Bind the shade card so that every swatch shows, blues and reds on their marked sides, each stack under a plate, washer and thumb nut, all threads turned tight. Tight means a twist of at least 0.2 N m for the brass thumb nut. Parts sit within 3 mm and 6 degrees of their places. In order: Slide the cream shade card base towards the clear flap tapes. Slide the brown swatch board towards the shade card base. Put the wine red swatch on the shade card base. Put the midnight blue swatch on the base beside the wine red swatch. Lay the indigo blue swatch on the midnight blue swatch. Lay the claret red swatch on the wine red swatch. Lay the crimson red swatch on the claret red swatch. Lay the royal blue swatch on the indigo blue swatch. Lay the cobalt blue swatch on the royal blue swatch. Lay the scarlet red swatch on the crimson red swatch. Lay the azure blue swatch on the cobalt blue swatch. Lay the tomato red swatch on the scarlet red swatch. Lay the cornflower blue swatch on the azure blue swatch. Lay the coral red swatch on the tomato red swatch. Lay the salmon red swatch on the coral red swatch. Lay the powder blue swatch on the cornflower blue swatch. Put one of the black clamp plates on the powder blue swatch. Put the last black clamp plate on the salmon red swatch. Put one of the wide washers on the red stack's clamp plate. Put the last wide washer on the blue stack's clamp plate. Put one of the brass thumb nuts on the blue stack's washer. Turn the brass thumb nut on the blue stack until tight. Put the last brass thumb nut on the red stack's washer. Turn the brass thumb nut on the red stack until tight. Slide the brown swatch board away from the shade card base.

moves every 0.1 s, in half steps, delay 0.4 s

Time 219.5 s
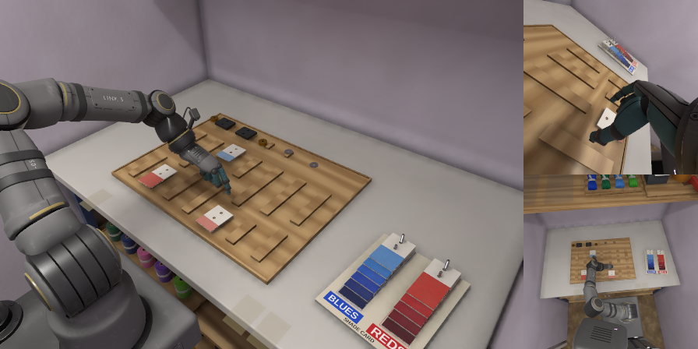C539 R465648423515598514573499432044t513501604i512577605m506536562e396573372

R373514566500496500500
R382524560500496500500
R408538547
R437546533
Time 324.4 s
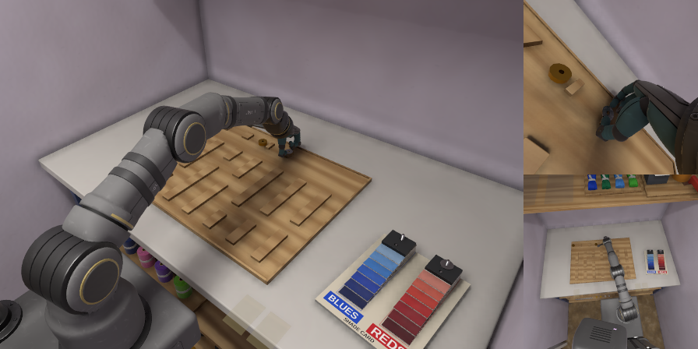C539 R513664474500600500564500577011t515522590i515555591m505537562e459593389

R501498499
R501492499t500504499i501495499m500500497
R500484500m500500497
R501476499t500502499i500496499
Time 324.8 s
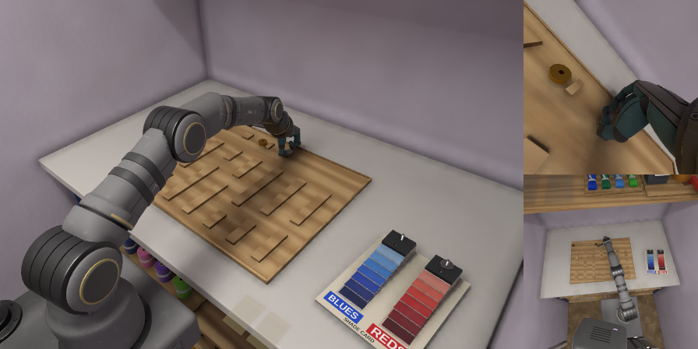C539 R513664474500600500564500577011t514522590i515554591m505537561e459593389

R501462496t500502499m500500498
R506446489
R517430472
R531424449m500500501
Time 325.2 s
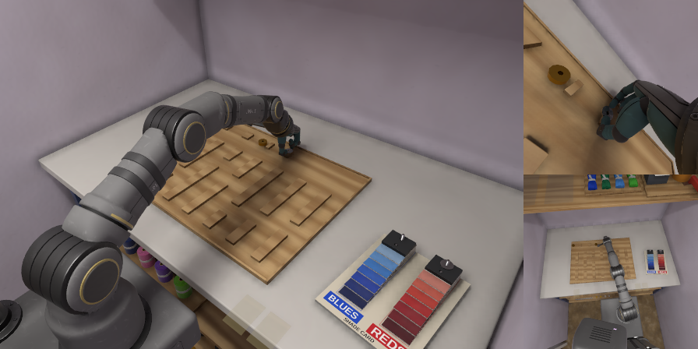C539 R513663474500600500564500577010t515523591i515554592m505537558e459593389

R549436419
R562454395
R572474379
R576488372
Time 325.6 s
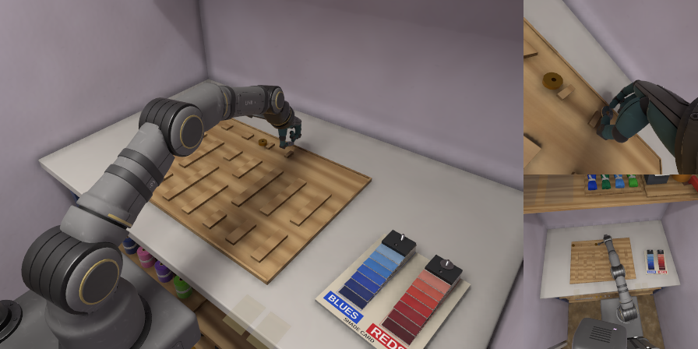C539 R514655472500600500564500577010t515523591i515554592m505537556e459588387

R576496370
R577498368
R577498368
R577498368
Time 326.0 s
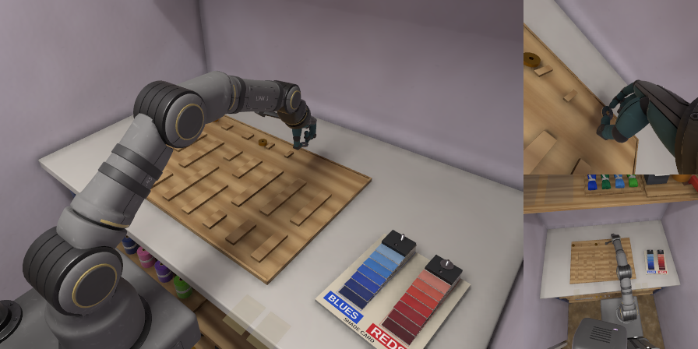C539 R523648457500600500564500577010t515523591i515554592m505537557e462577378

R577500371
R577500371e542498415
R577500371e541504416
R579500370
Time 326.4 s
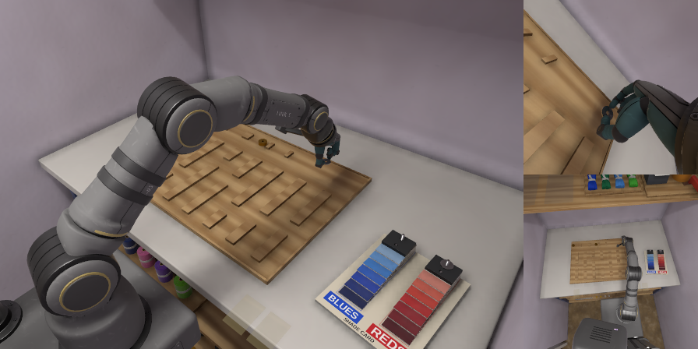C539 R535648436500600500564500577010t515523591i515554592m505537557e468571365

R579498370
R577500371
R574502374
R570506381
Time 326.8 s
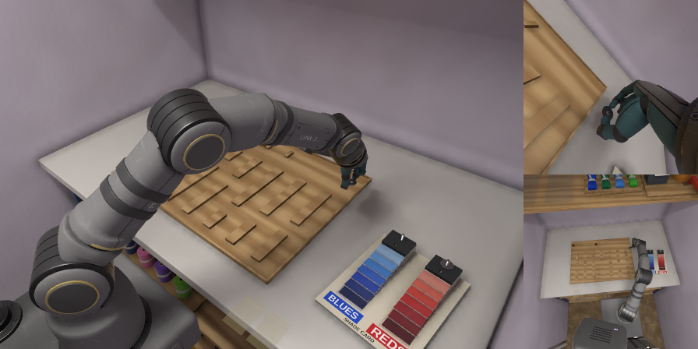C539 R547648416500600500564500577010t515523591i515554592m505537557e475570353

R559510398
R546514422
R528518452
R515518476
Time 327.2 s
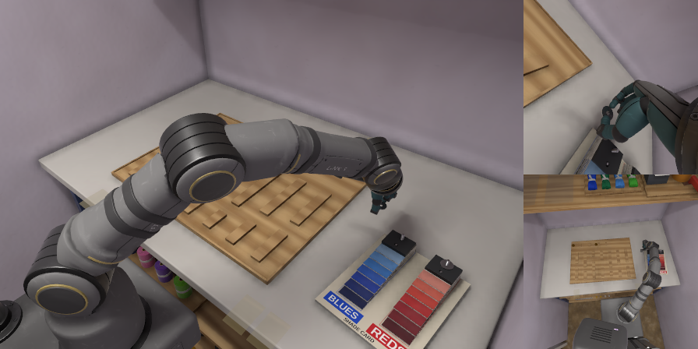C539 R559648396500600500564500577010t515523591i515554592m505537557e480572341

R506516491
R501512499
hold
hold
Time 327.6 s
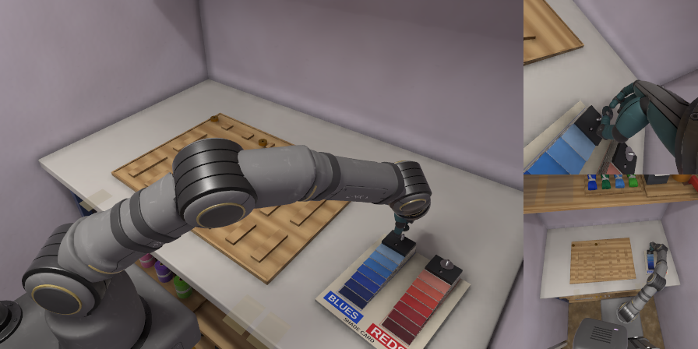C539 R567650384500600500564500577010t515523591i515554592m505537557e484577334

hold
hold
hold
hold
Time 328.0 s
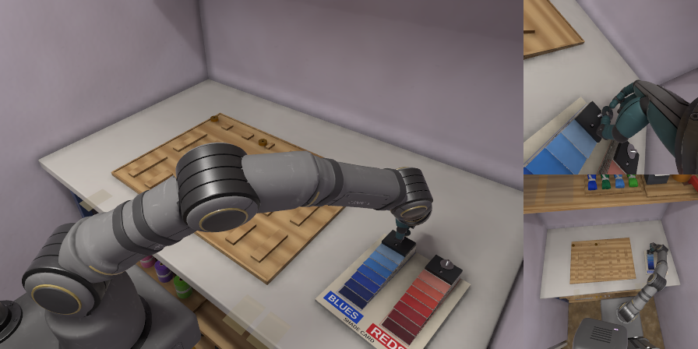C539 R567652384500600500564500577010t515523591i515554592m505537557e484578334

R499500501
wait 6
R501500501500500497500
R503502503500500494500
R503506503
R500508503
R499510501
R500510500
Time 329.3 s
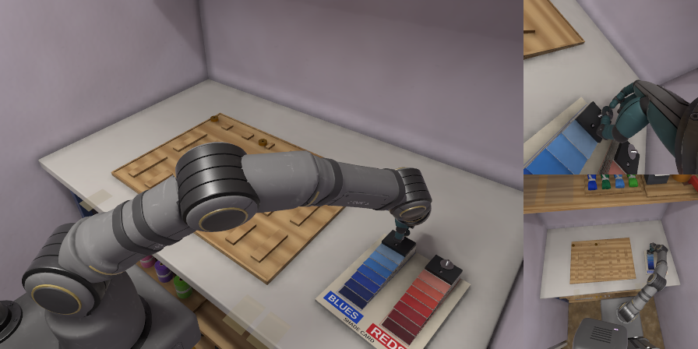C539 R567652384501600500564500577010t515523591i515554592m505537557e484578334

hold
R501504499
R500502500
hold
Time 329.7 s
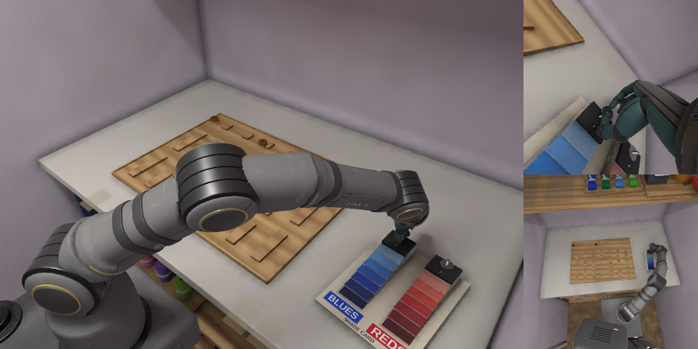C539 R567654384503600500564498577010t515523591i515554592m505537557e484578334

R499502501
R499502501
hold
R500502500
R500504500
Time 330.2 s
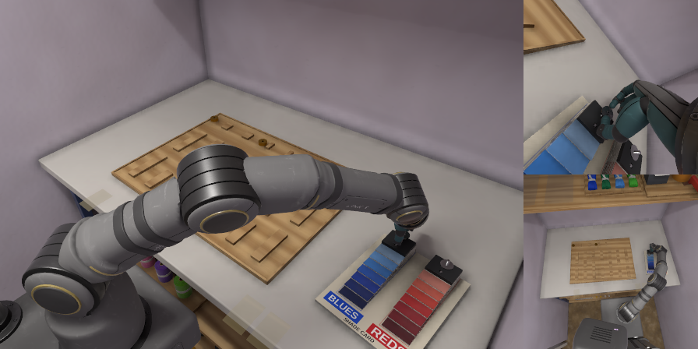C539 R567654384503600500564498577010t515523591i515554592m505537557e485578334

hold
hold
hold
hold
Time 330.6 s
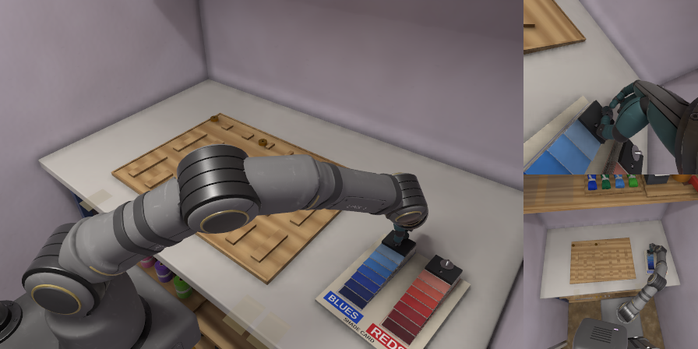C539 R567655384503600500564498577010t515523591i515554592m505537557e485578334

R501504501
R501508501
R501512501
R500514500
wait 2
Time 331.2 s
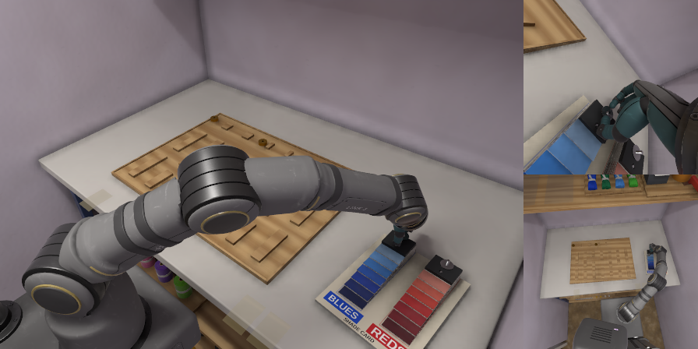C539 R567655384503600500564498577010t515523591i515554592m505537557e485579334

hold
Rt499501499i500497498
Rt500501500i500499500
Rt500499500i500501500
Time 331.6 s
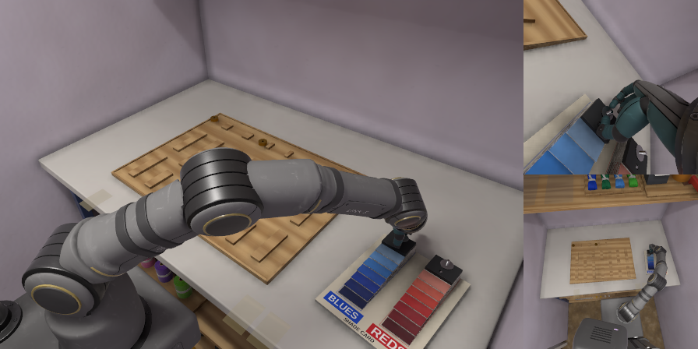C539 R567657384503600500564498577010t515523591i515554592m505537557e486580334

Rt500498500
Rt500497500i500502500
Rt500497500i500504500
Rt499494500i499507500m500500502
Rm500500503
Rm500500504
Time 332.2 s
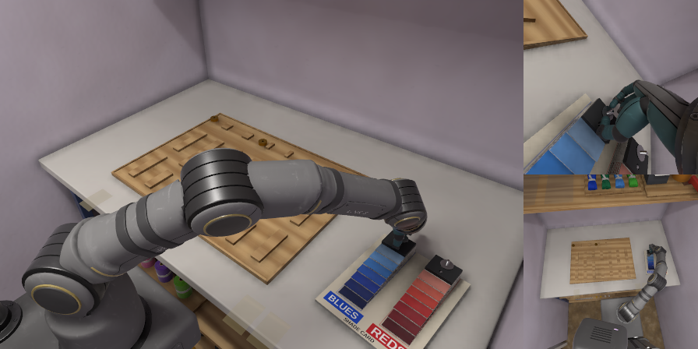C539 R567658384503600500564498577012t515522591i514555592m505537557e486580334

Ri500501499
R500496500m500500502
R500480500
R500460500
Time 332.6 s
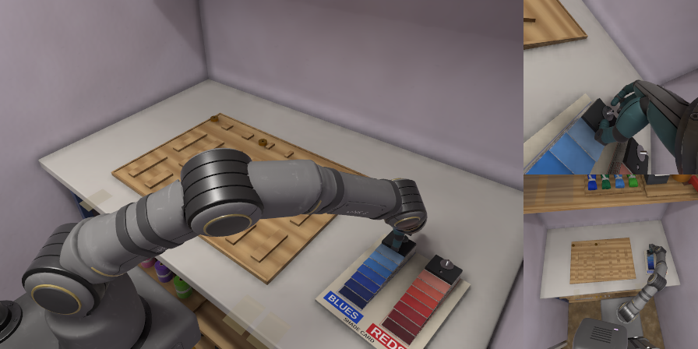C539 R567658384503600500564498577020t514516590i514561592m505537559e486580334

R500442500t500502500
R500436500
R500448500
hold
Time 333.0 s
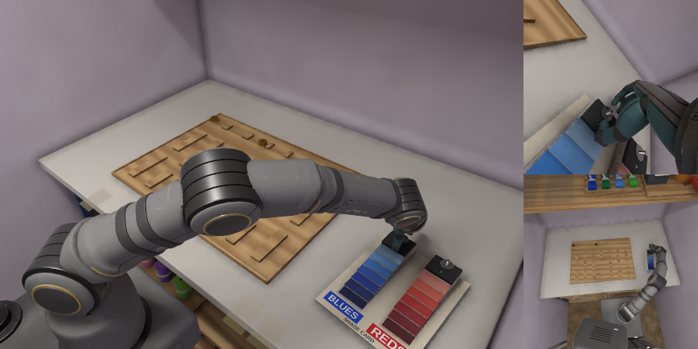C539 R567656384503600500564498577021t514515591i514562591m505537562e485579334

hold
hold
hold
hold
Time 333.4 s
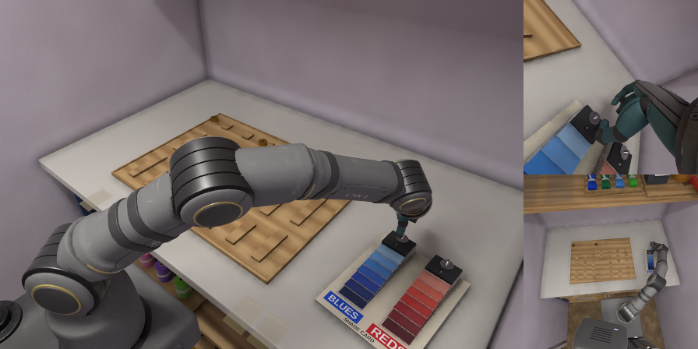C539 R567647384503600500564498577020t514517591i514562591m505537562e483576334

Rt500498503i499503505
Rt500491510i498512511
Rt501481513i499521512
Rt499476509i500523507
Rt500482504i501514502
Rt499491500i501506500
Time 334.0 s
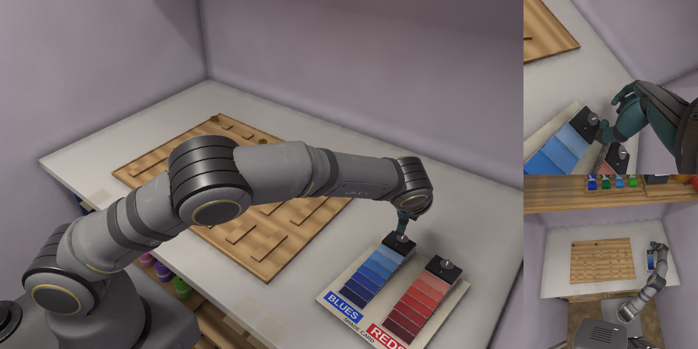C539 R567647384503600500564498577022t514516592i513564594m505537562e483575334

Rt499496499
hold
hold
R487500518t500507501i500498501
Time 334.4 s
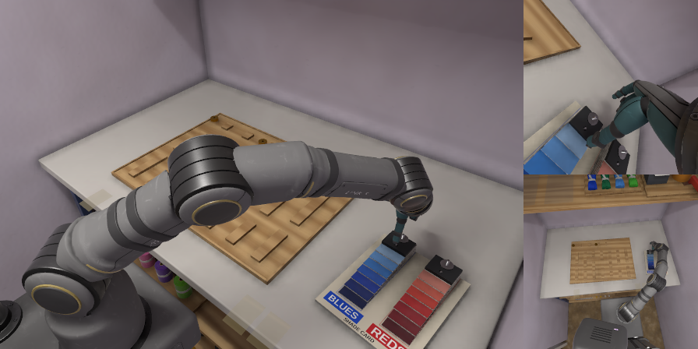C539 R567647384503600500564498577058t514492604i513588604m505537562e483575334

R472500540t500513501i500492501
R451500572t500516501i500489501
R435498594t500514500i500488500
R421500611t500513500i500492499
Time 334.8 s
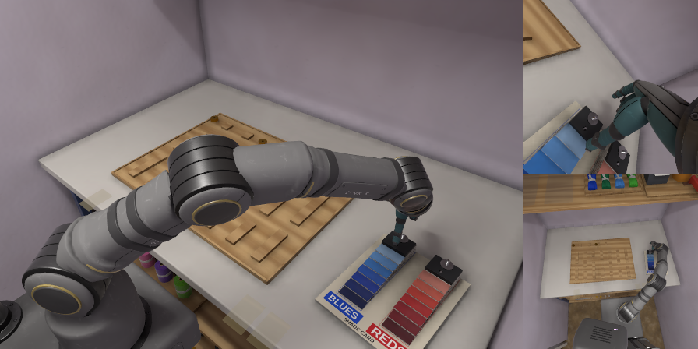C539 R567647384503600500564498577060t513490603i513589604m505537562e483575334

R414500621501500501500t500507500i500492499
R412500623i500493500
R412500626t500506500i500495500
R410500625t500501500
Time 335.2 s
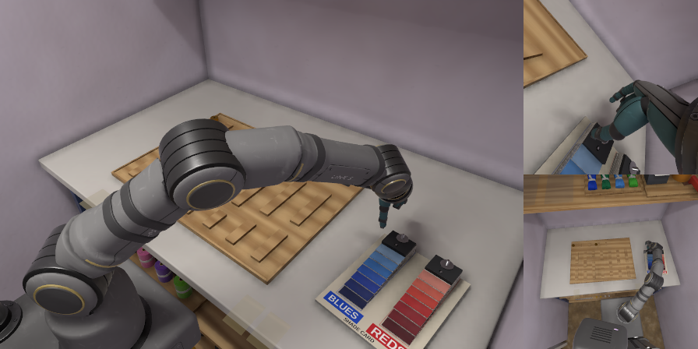C539 R560647395503600500564498577036t513507604i513575606m505537562e480572338

R409500626t500499500i500499500
R410500625t500502500i500494500
R412500626500500503500t500501500i500498500
R412500626t500502500i500498500
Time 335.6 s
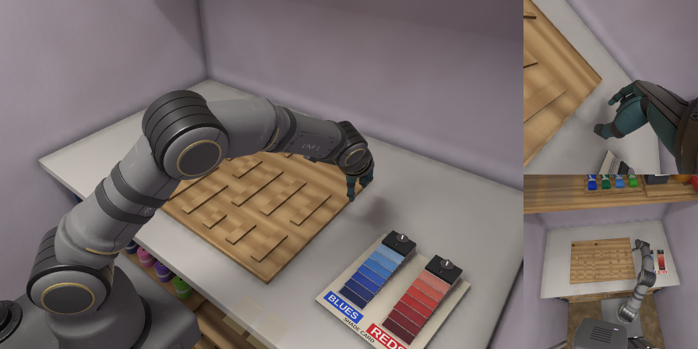C539 R546647414502600500564498577026t513514604i513568605m505537562e475568348

R412500626t500507499i500494499m500500499
R410500625t500499500i500499500m500500501
R410502625t500498500
R410502625m500500501
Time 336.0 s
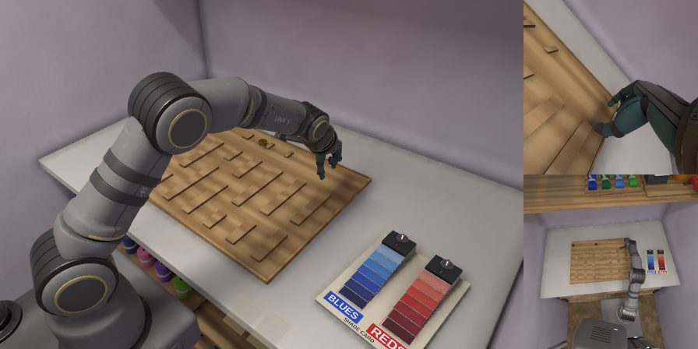C539 R532647433502600500564499577023t513515604i513565605m505537562e468567360

R410502625
R412502626
R410504625
R414514621501500501500
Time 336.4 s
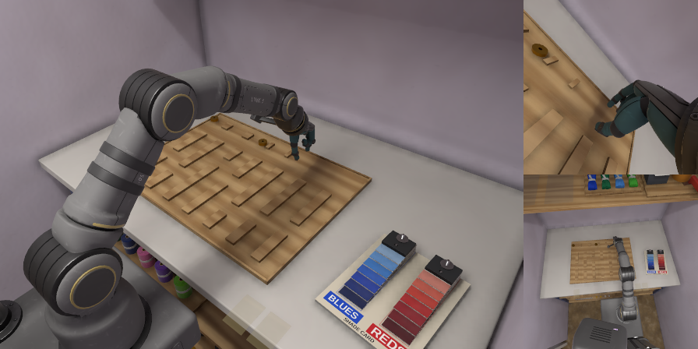C539 R518647453501600500564500577022t513515604i513564605m505537563e461570372

R420526612
R437540587
R456548561
R478542531
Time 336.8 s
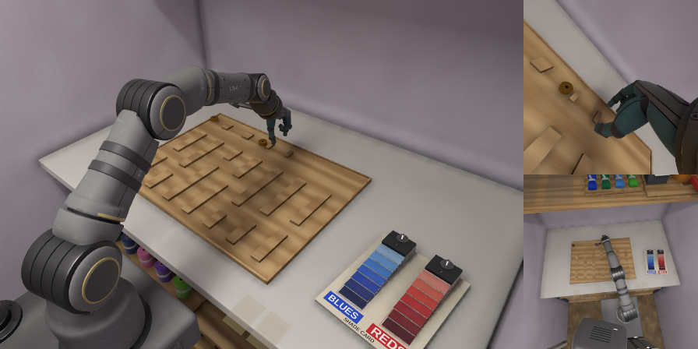C539 R504648473501600500564500577023t513514604i513564605m505537563e454578383

R492530514
hold
hold
hold
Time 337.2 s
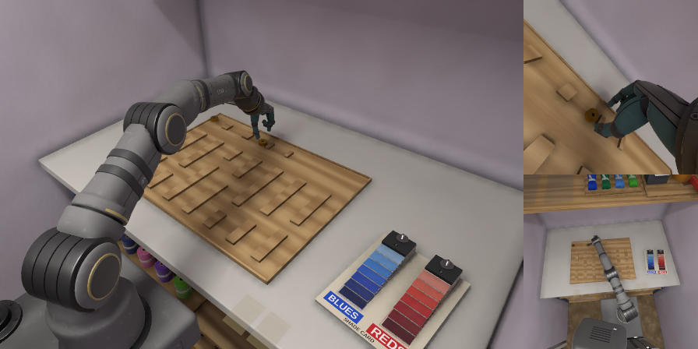C539 R494654487500600500564500577023t513514604i513564605m505537563e450592392

R501500499
hold
hold
hold
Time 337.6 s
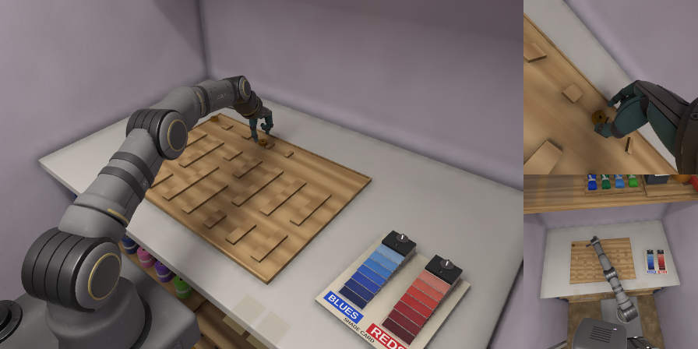C539 R493657488500600500564500577023t513514604i513564605m505537563e450596394

hold
R503498497
hold
hold
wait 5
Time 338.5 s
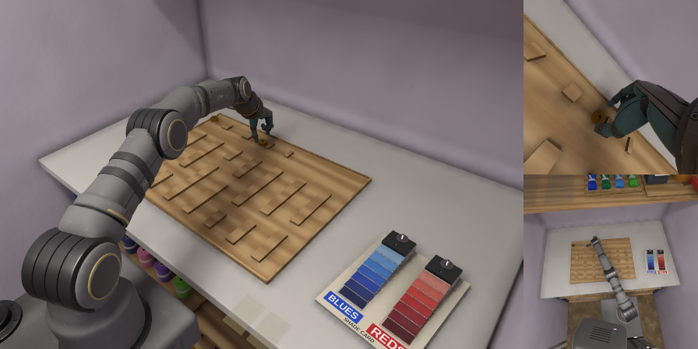C539 R493657488500600500564500577023t513514604i513564605m505537563e450596394

R501508499
R503516500
R503524500
R503526500
R501524499
R501518499
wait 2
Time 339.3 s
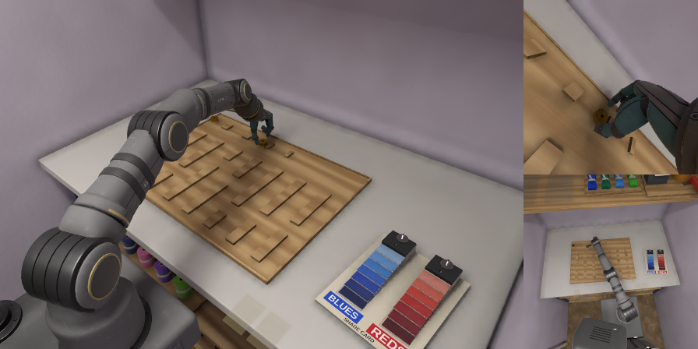C539 R494659488500600500564500577023t513514604i513564605m505537563e450597394

hold
hold
Rt500505500i500495500
hold
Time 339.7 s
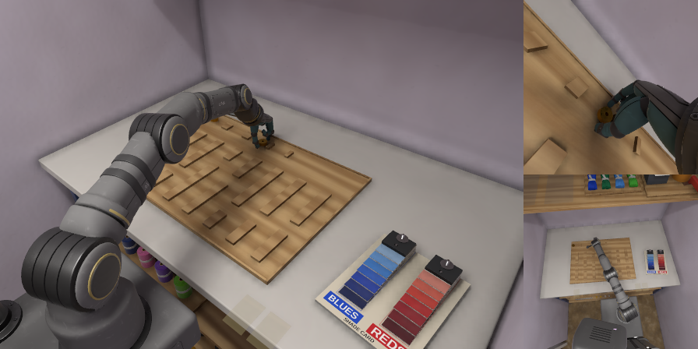C539 R494662488500600500564500577023t513514604i513564605m505537563e450598394

Rt500505500
Rt500504500i500496500
Rt500504500i500496500
Ri500496500
Rt500504500i500495500
Rt500501500i500498500
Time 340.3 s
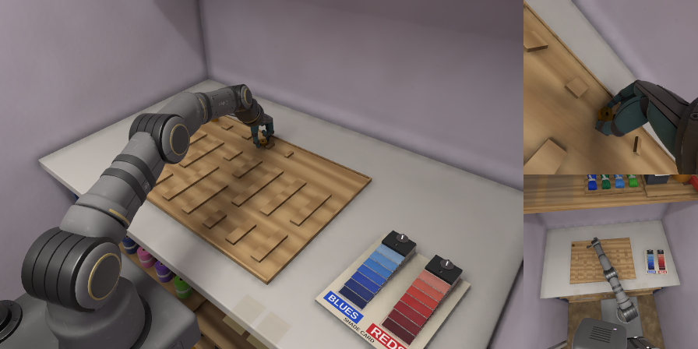C539 R494662488500600500564500577017t513519604i513560605m505537563e450599394

Rt501506498i501494498m500500498
Rt501511497i502490497m500500497
R501488496t501512497i502489497
R503466494i501489497m500500497
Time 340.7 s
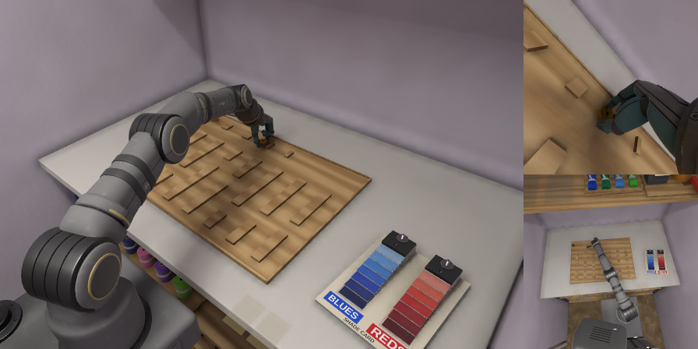C539 R494662488500600500564500577013t513521605i513557606m505537563e450599394

R508440486m500500497
R520414474
R537410449m500500497
R555422422
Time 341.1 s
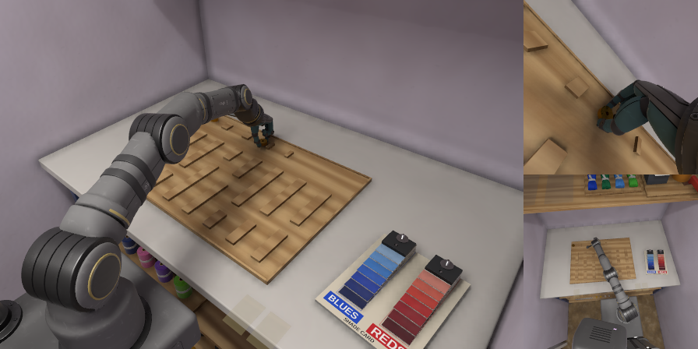C539 R494662488500600500564500577011t513522604i514555605m506537560e450598394

R570446398
R580470385m500500498
R584486378
R586494377
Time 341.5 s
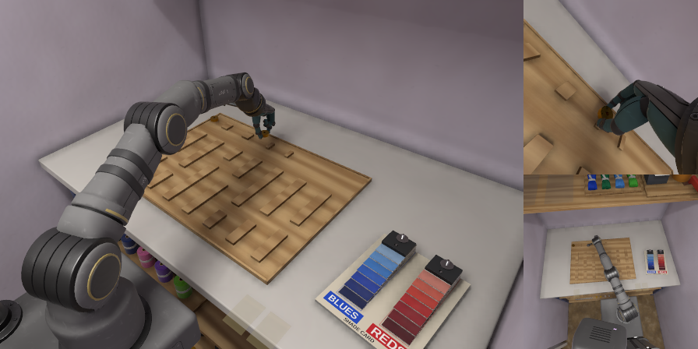C539 R496652485500600501564499577011t513522604i513555605m506537557e450590392

R586498374m500501498
R587498375
R587498375
R587498375
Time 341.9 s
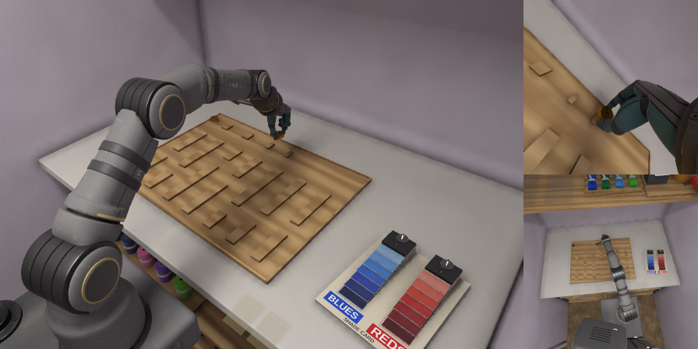C539 R508645468500600501564499577011t513522604i513555605m506537554e455576381

R587498375
R587500375
R586498377
R586500377
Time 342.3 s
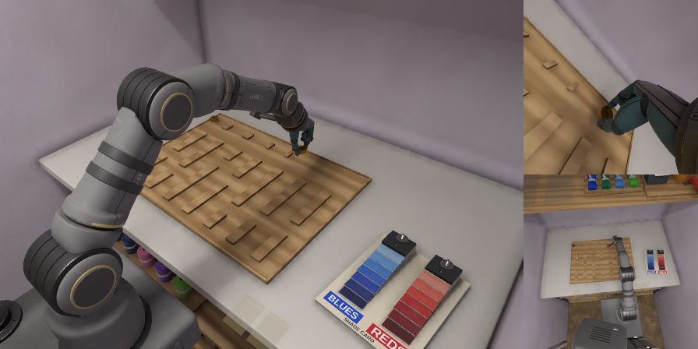C539 R521645449500600501564499577011t513522604i513555605m506538553e461569370

R586498377
R587500375499500501500
R588498377
R587500375
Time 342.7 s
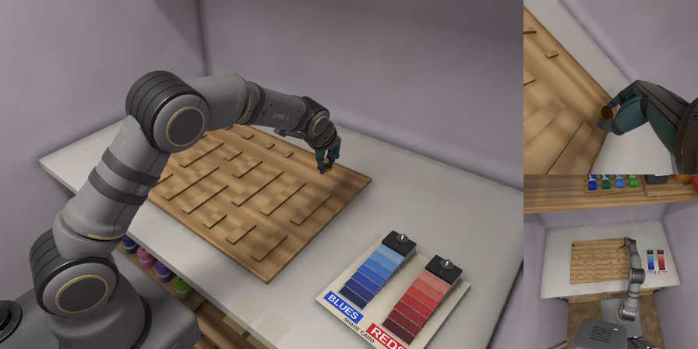C539 R535645430500600501564499577011t513522604i513555605m506538553e468566358

R586500379
R583502382
R574504394
R562506412
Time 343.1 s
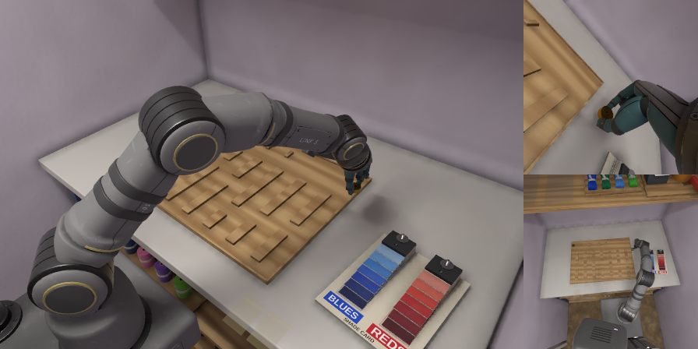C539 R548645410500600500564500577011t513522604i513555605m506538553e474568348

R544510436
R525514463
R510514484
R503512497
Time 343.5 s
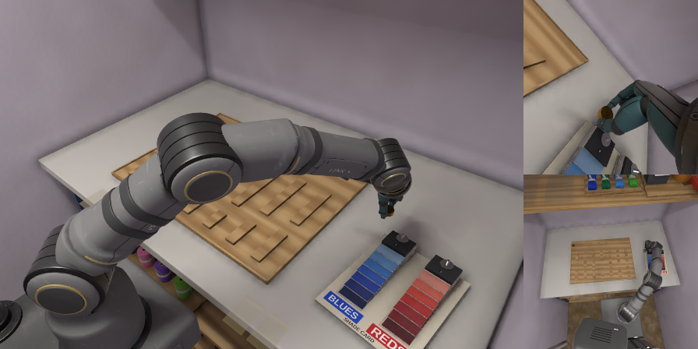C539 R561645392500600500564500577011t513522604i513555605m506538553e480572339

R500510500
hold
hold
hold
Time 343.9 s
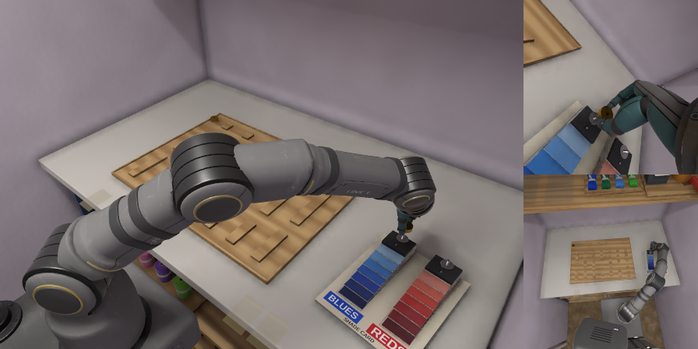C539 R567647384500600500564500577011t513522604i513555605m506538553e483576336

hold
Rt500511497
hold
R500498503
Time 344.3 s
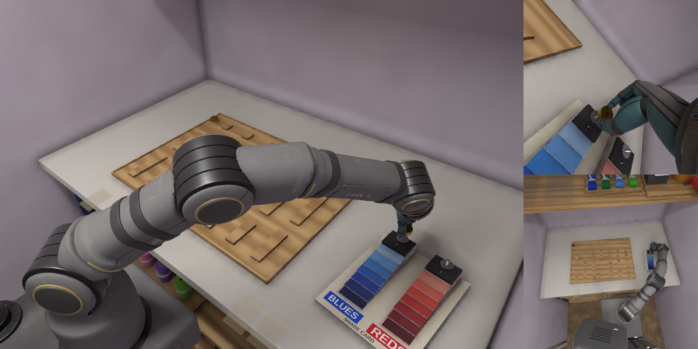C539 R567649384500600500564500577011t513522604i513555605m506538553e483576335

R499498504
hold
R499500501
hold
hold
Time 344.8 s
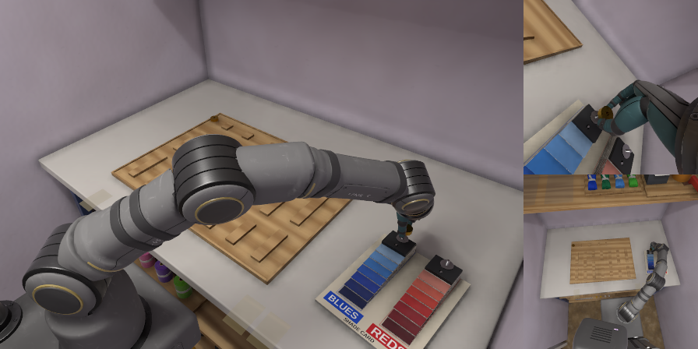C539 R567649384500600500564500577011t513523604i513555605m506538553e483576336

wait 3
R500504500501500499500
R500508500503500497500
R500512500
R501512501
R500510500
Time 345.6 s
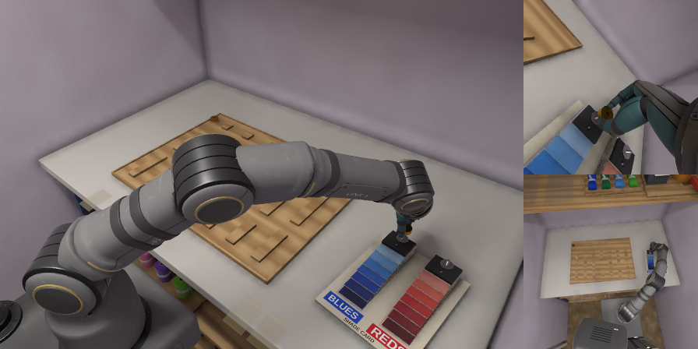C539 R567649384500600500564500577011t512523604i513555605m506538553e483576336

R501506499
R499504499
hold
R499502501
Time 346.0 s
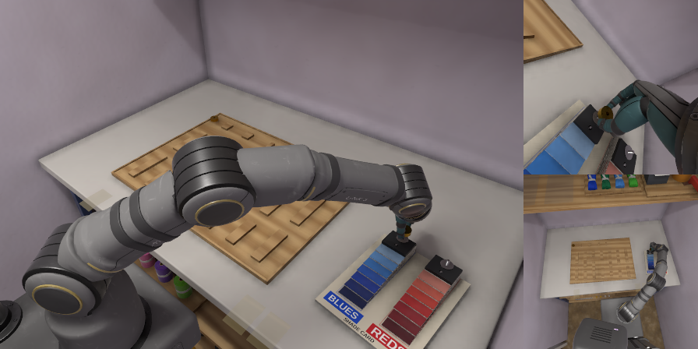C539 R567650384501600501564499577011t512523604i513555605m506538553e484576335

hold
R500502500
R500502500
R500504500
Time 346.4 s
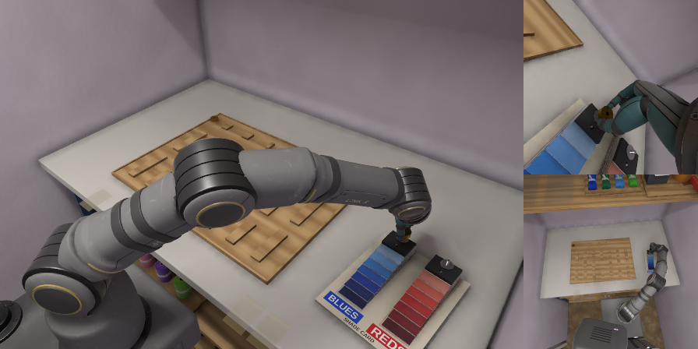C539 R567651384501600501564499577011t512523604i513555605m506538553e484577335

hold
hold
hold
R500500500
hold
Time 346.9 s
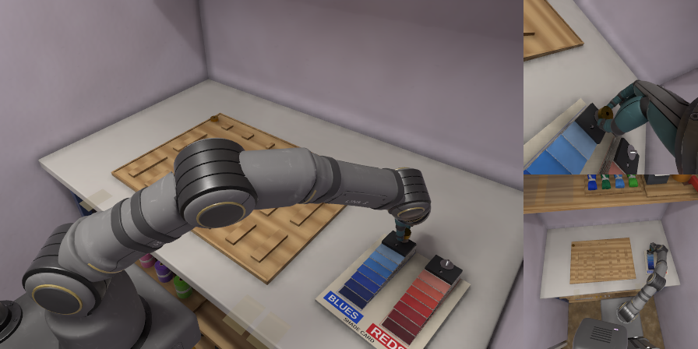C539 R567652384501600501564499577011t512523604i513555605m506538553e484577335

hold
R500502500
R500504500
hold
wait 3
